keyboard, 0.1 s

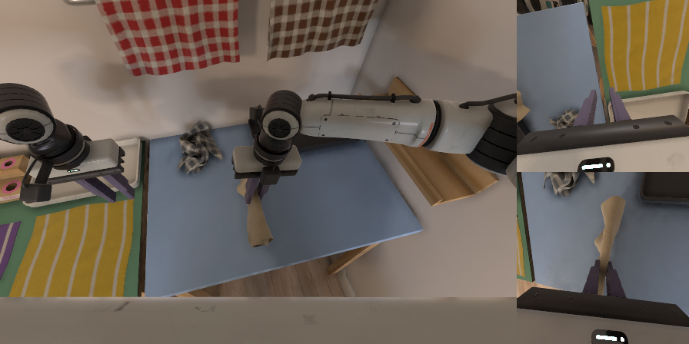R -13 503 265, -20 98 -5, 96 21 20, 14. L -316 462 251, -2 100 8, -98 0 -22, 30. Base. Head 0 56. Camera 574, 0 83 56, 100 0 0

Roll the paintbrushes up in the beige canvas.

R> f3 w1 x7
